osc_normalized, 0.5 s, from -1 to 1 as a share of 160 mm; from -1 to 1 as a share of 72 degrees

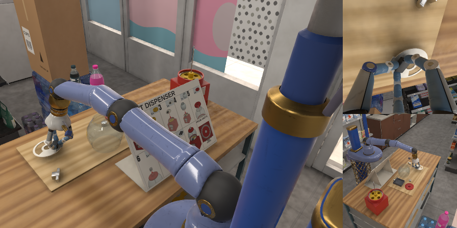R 751 79 54, 14 18 -97, 57 79 23, 23, tips 0 -11 141, 23 6 145, -23 5 145. Base. Camera -109 386 766, 54 -63 -56, -73 -68 5

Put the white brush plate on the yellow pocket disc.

[-0.143, -0.345, 0.660, -0.007, 0.005, -0.179, 0.88, 0.000, 0.000, 0.000, 0.000, 0.000, 0.000, 0.000, 0.000, 0.000, 0.000, 0.000, 0.000]
